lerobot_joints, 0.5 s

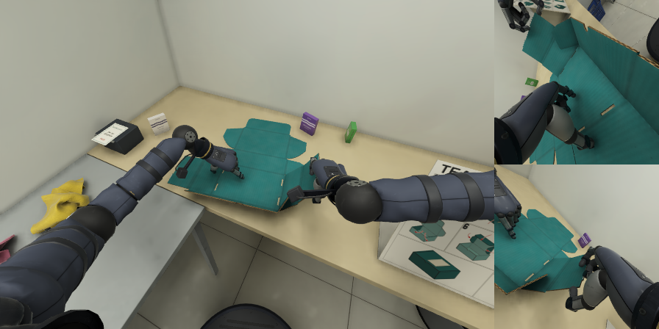R joints 92 48 -115 135 20 -76 101, 476 -139 136, 26 2 -97, 96 6 26, 29, tips 16 17 107, 16 77 108, 6 44 74, -10 40 66, -21 39 60. L joints 41 27 -40 77 76 -71 -81, 583 123 15, 29 -6 -95, 16 99 -1, 66, tips 17 10 123, 15 -99 125, 6 -44 74, -10 -40 66, -21 -39 60. Torso joints 695. Base. Head 6 49. Camera 123 7 604, 65 7 -75, 10 -99 0
{"right_j1.pos": 91.5, "right_j2.pos": 47.5, "right_j3.pos": -114.7, "right_j4.pos": 134.5, "right_j5.pos": 20.0, "right_j6.pos": -76.1, "right_j7.pos": 101.2, "right_grip.pos": 30, "right_thumb_x.pos": 16.1, "right_thumb_y.pos": 16.7, "right_thumb_z.pos": 106.8, "right_index_x.pos": 16.0, "right_index_y.pos": 77.3, "right_index_z.pos": 107.6, "right_middle_x.pos": 6.2, "right_middle_y.pos": 43.5, "right_middle_z.pos": 74.0, "right_ring_x.pos": -9.8, "right_ring_y.pos": 40.1, "right_ring_z.pos": 66.0, "right_little_x.pos": -21.4, "right_little_y.pos": 39.4, "right_little_z.pos": 59.8, "left_j1.pos": 41.1, "left_j2.pos": 27.4, "left_j3.pos": -40.2, "left_j4.pos": 76.8, "left_j5.pos": 76.3, "left_j6.pos": -71.3, "left_j7.pos": -81.2, "left_grip.pos": 69, "left_thumb_x.pos": 16.6, "left_thumb_y.pos": 10.0, "left_thumb_z.pos": 122.7, "left_index_x.pos": 15.5, "left_index_y.pos": -98.9, "left_index_z.pos": 125.4, "left_middle_x.pos": 6.1, "left_middle_y.pos": -44.0, "left_middle_z.pos": 74.0, "left_ring_x.pos": -9.9, "left_ring_y.pos": -39.7, "left_ring_z.pos": 66.0, "left_little_x.pos": -21.4, "left_little_y.pos": -39.1, "left_little_z.pos": 59.5, "t1.pos": 695.5, "forward.pos": 0.0, "left.pos": 0.0, "turn_left.pos": 0.0, "pan.pos": 6.0, "tilt.pos": 49.0}

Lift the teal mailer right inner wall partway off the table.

{"right_j1.pos": 90.7, "right_j2.pos": 45.6, "right_j3.pos": -113.1, "right_j4.pos": 137.0, "right_j5.pos": 20.8, "right_j6.pos": -79.7, "right_j7.pos": 101.6, "right_grip.pos": 29, "right_thumb_x.pos": 15.2, "right_thumb_y.pos": 17.6, "right_thumb_z.pos": 105.9, "right_index_x.pos": 15.7, "right_index_y.pos": 77.4, "right_index_z.pos": 107.6, "right_middle_x.pos": 6.2, "right_middle_y.pos": 43.5, "right_middle_z.pos": 74.1, "right_ring_x.pos": -9.9, "right_ring_y.pos": 40.1, "right_ring_z.pos": 66.0, "right_little_x.pos": -21.1, "right_little_y.pos": 39.4, "right_little_z.pos": 59.9, "left_j1.pos": 40.8, "left_j2.pos": 26.7, "left_j3.pos": -40.8, "left_j4.pos": 74.1, "left_j5.pos": 76.6, "left_j6.pos": -71.6, "left_j7.pos": -83.6, "left_grip.pos": 53, "left_thumb_x.pos": 19.0, "left_thumb_y.pos": 7.3, "left_thumb_z.pos": 123.2, "left_index_x.pos": 22.3, "left_index_y.pos": -90.8, "left_index_z.pos": 127.4, "left_middle_x.pos": 6.1, "left_middle_y.pos": -44.0, "left_middle_z.pos": 73.9, "left_ring_x.pos": -9.9, "left_ring_y.pos": -39.7, "left_ring_z.pos": 65.8, "left_little_x.pos": -21.3, "left_little_y.pos": -39.5, "left_little_z.pos": 59.2, "t1.pos": 694.4, "forward.pos": 0.2, "left.pos": 0.0, "turn_left.pos": 0.0, "pan.pos": 5.9, "tilt.pos": 48.8}
